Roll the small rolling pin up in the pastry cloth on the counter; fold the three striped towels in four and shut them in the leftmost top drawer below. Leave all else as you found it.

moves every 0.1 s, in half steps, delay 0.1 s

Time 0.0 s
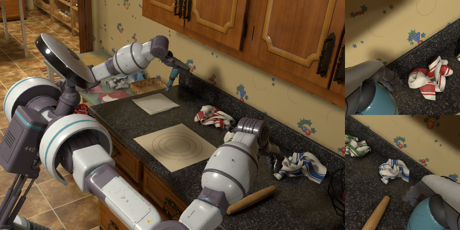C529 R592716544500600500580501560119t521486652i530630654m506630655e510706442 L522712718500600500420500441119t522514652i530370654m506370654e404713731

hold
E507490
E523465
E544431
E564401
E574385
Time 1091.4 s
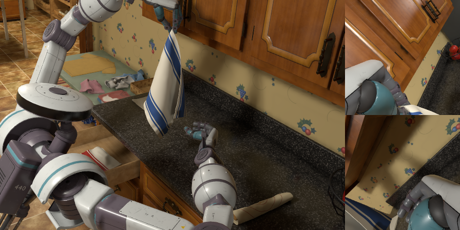C529 R533711610438509578579504562027t521534653i530582654m506581654e535703438 L508617646531594516405531506000t520452654i530436655m506441653e386643681

hold
hold
hold
hold
hold
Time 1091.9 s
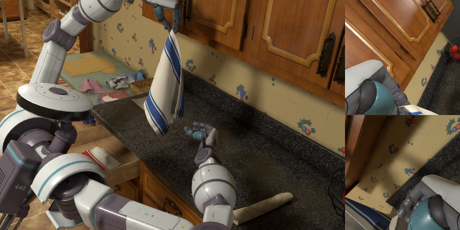C529 R533711610438509578579504562027t521534653i530582654m506581654e535703438 L508617646531594516405531506000t520452654i530436655m506441653e386643681

hold
hold
hold
hold
hold
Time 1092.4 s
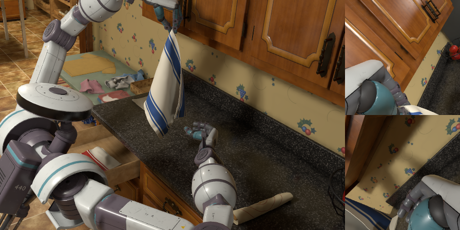C529 R533711610438509578579504562027t521534653i530582654m506581654e535703438 L508617646531594516405531506000t520452654i530436655m506441653e386643681

hold
hold
hold
hold
hold
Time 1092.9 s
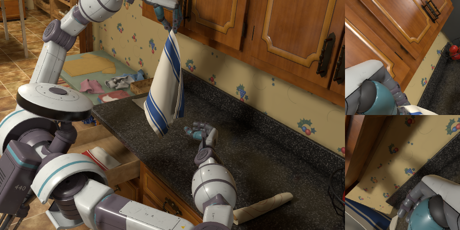C529 R533711610438509578579504562027t521534653i530582654m506581654e535703438 L508617646531594516405531506000t520452654i530436655m506441653e386643681

hold
hold
hold
hold
hold
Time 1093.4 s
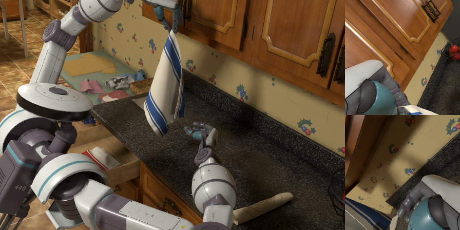C529 R533711610438509578579504562027t521534653i530582654m506581654e535703438 L508617646531594516405531506000t520452654i530436655m506441653e386643681

hold
hold
hold
R499500502 L498500499498498499500
L498500499498494499500
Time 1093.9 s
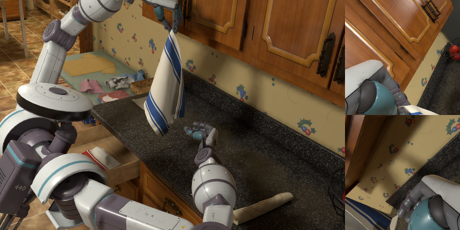C529 R533711610438509578579504562027t521534653i530582654m506581654e535703438 L508617646531594516405531506000t520452654i530436655m506441653e386643681

R498498503501502498500t500501500i500499500 L498500499498492499500
R498498503 L497500498498492499500
R498498503500502500500 L497500498500492497500
R499500504500502500500 L496498499498492496500
R498498506 L496498499497490498500
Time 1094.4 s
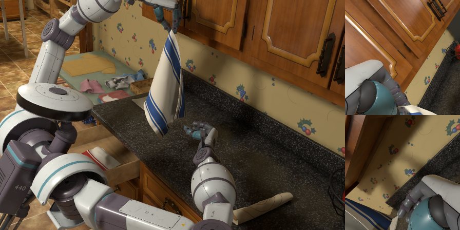C529 R533711611439509579580503561026t522535653i530581654m506581654e535701439 L507617645532593516405532499000t520452654i530436655m506441653e384642681

R496500505500502500500 L496498499497490498500
R498498503500504500500 L497500498500490497500
R498496503 L497502498498488496500
L495500496497488498500e497498498
R499498504498504499500 L494498498497488498500
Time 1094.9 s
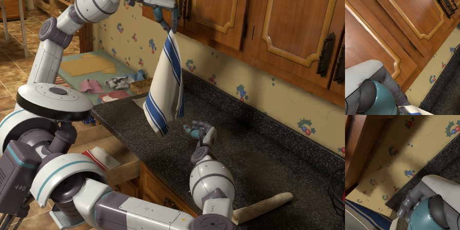C529 R532711612441509580581503559026t522535653i530581654m506581654e536697440 L506617645533593517407535489000t520452654i530436655m506441653e382641680

R499500504 L497500498497488498500
R498496506501504498500 L497500498498488496500
R496500505e500476507 L495500496498488496500
R496498505501502498500e498468509 L495500496497486498500
R496498505500504500500t500504499i500498499m500499499e498472509 L496500499497486498500
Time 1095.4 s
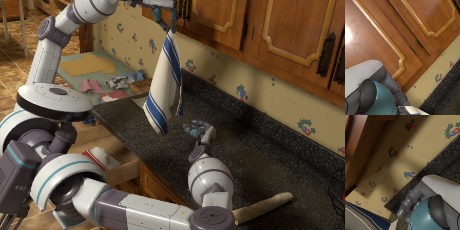C529 R532710613443509582582502557026t522535653i530581654m506581654e535692441 L505617644534592518410537478000t520452654i530436655m506441653e381639679

R498498506t500501500i500499500m500499500 L497500498497486498500
R498498506498502499500t500503500i500498500m500499500 L497500498498488496500
R498500506498502499500t500499501i500501501 L495500496498488496500
R496498505500504500500t500499500 L495500496497486498500
R496496505501504498500i500501500 L495498496497486498500
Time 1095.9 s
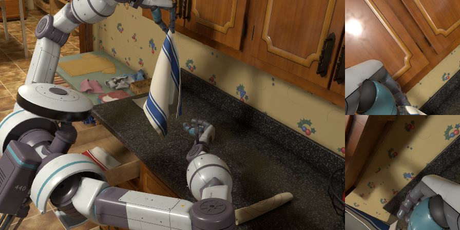C529 R531710614446510583584502554023t522537653i530580655m506580654e535686443 L504617644534592519414539467000t520452654i530436655m506441653e379637678

R496498505 L495498496497486498500
R498498506500504500500e498476509 L495500496498488496500
R498500506500504500500e497470510 L497500498498488496500
R496498505e495464514 L496500499497488498500
R496498505498502499500i500499500e497476510 L497498498497486498500
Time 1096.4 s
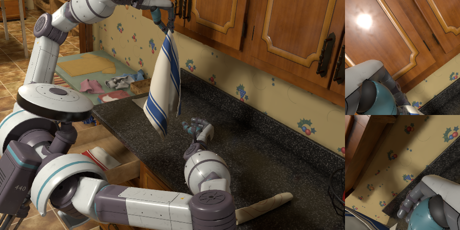C529 R531709616448509585585501552024t522536653i530580654m506580654e535681446 L503617643534592521419540457000t520452654i530436655m506441653e378635675

R496498505498504499500e498482509 L497500498497488498500
R499498504e498484509 L498500496498488499500
R498498503501502498500e498484509 L497500498498488499500
R496498505500502500500e498486509 L497500498498488496500
R496498505500502500500t500501500m500499500e500488507 L494500498498490496500
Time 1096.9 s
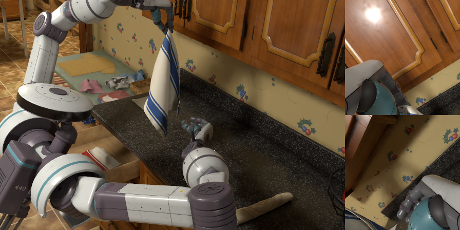C529 R530709617450510586587500550024t522536653i530579654m506580654e534676448 L502617643533592522426540446000t520452654i530436655m506441653e379632673

R499500504500502500500t500503500i500498500 L496500499497490498500
R499498504t500501500i501500500 L497498498498490499500
R498500503500502500500i500501500 L500500497498492499500
R498498503500504500500i500501500 L498502496498492499500
L497500498498492499500e506500499
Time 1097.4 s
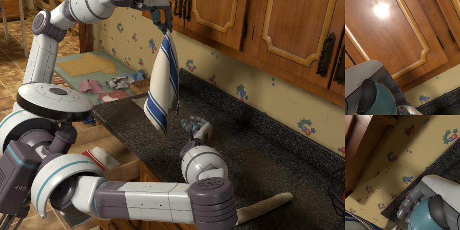C529 R530709618452510587588500548022t522537653i530579654m506579654e534674450 L501617642534591523431540440000t520452654i530436655m506441653e378630671

R498498503e497482508 L496500499498492499500e506498499
hold
hold
hold
hold
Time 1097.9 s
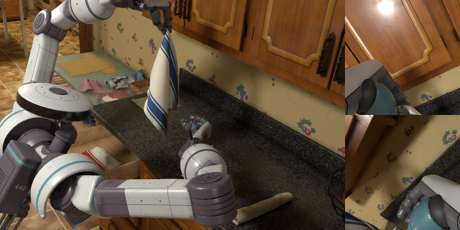C529 R529708618453510588588500547022t522537653i530579654m506579654e534670451 L501617642533591523434540436000t520452654i530436655m506441653e379630671

hold
hold
hold
hold
hold
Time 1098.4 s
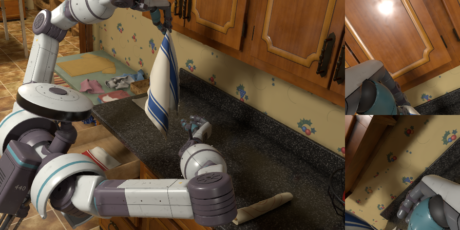C529 R529708618453510588588500547022t522537653i530579654m506579654e534670451 L501617642533591523434540436000t520452654i530436655m506441653e379630671

hold
hold
hold
hold
hold
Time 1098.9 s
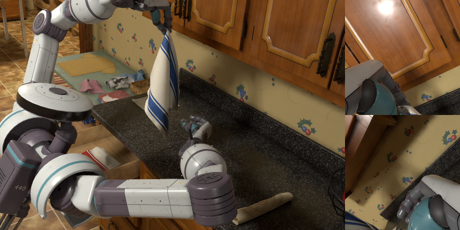C529 R529708618453510588588500547022t522537653i530579654m506579654e534670451 L501617642533591523434540436000t520452654i530436655m506441653e379630671

hold
hold
hold
hold
hold
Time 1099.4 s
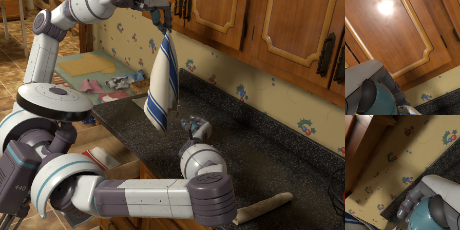C529 R529708618453510588588500547022t522537653i530579654m506579654e534670451 L501617642533591523434540436000t520452654i530436655m506441653e379630671

hold
hold
hold
hold
hold
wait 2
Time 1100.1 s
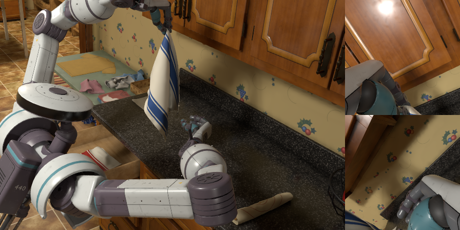C529 R529708618453510588588500547022t522537653i530579654m506579654e534670451 L501617642533591523434540436000t520452654i530436655m506441653e379630671

hold
hold
hold
hold
hold
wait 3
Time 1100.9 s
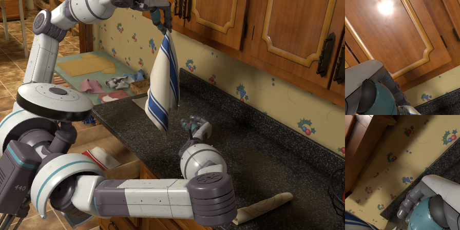C529 R529708618453510588588500547022t522537653i530579654m506579654e534670451 L501617642533591523434540436000t520452654i530436655m506441653e379630671

hold
hold
hold
hold
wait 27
R495498506
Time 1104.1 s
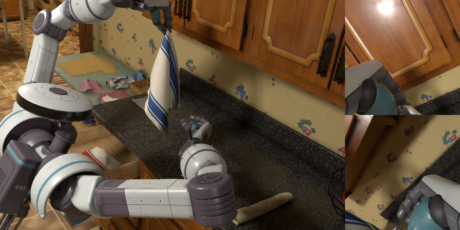C529 R529708618453510588588500547022t522537653i530579654m506579654e534670451 L501617642533591523434540436000t520452654i530436655m506441653e379630671

R492496514501498498500
R487496520
R486496522500496500500
R483496522
R485496524500496500500
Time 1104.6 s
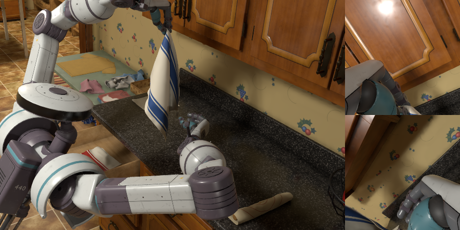C529 R527707622451510587587500549022t522537653i530579654m506579654e535669455 L501617642533591523434540436000t520452654i530436655m506441653e379629671

R484496525500496500500
R483498527500496500500
R481500529
R481500529
R483498530
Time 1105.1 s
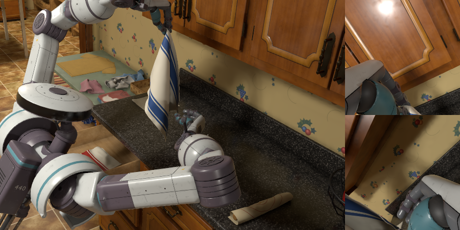C529 R522707629449510585586500552022t522537653i530579654m506579654e537665463 L501617642533591523434540436000t520452654i530436655m506441653e379629671

R487498528
R488500526
R489500524
R492500521
R493500520
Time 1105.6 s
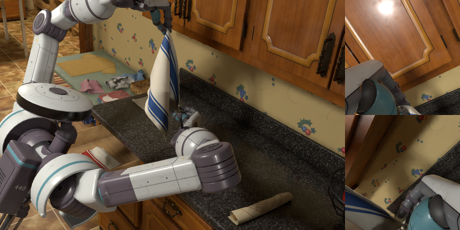C529 R519707636449510585586500552022t522537653i530579654m506579654e537661473 L501617642533591523434540436000t520452654i530436655m506441653e379629671

R496500512
hold
hold
hold
R500500503
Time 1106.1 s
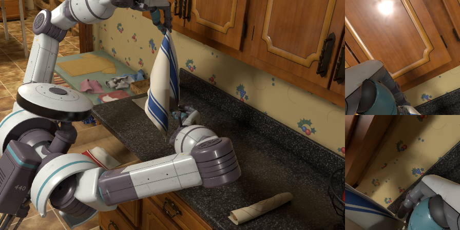C529 R518707638449510585586500552022t522537653i530579654m506579654e537659476 L501617642533591523434540436000t520452654i530436655m506441653e379629671

R500502507t500501500i500499500m500499500
Rt500504500i500495500m500496500
Rm500496500
Rt500504500i500495500m500495500
Rt500504500i500495500m500495500
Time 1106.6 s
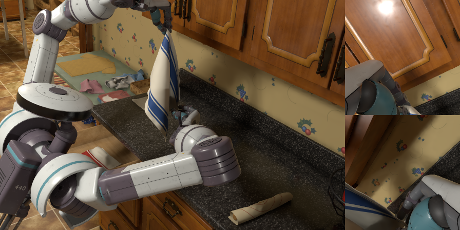C529 R518707639449510585586500552016t522540653i530576655m506576654e538659477 L501617642533591523434540436000t520452654i530436655m506441653e379629671

Ri500495500m500495500
Rt499504500i500495500m500495500
Rt499504500i500495500m500495500
Rt500504500i500495500m500495500
Rt500504500i500494500m500495500
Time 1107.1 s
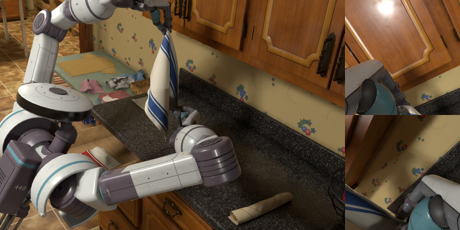C529 R518707639449510585586500552002t521546653i530568655m506568654e538659477 L501617642533591523434540436000t520452654i530436655m506441653e379629671

Rt500504500i500494499m500495500
Rt500505500i500494499m500495500
Rt500505500
Rt501514495i499489496m500496497
Rt503528489i498480492m501491495
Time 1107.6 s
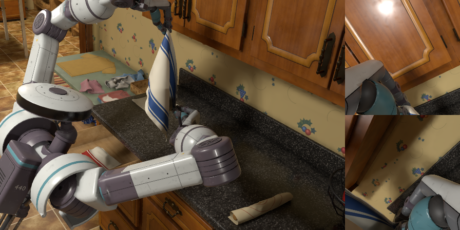C529 R518707639449510585586500552000t521547655i530565656m506563655e538659477 L501617642533591523434540436000t520452654i530436655m506441653e379629671

Rt504537483i498474488m501488493
Rt505536484
Rm502489495
hold
hold
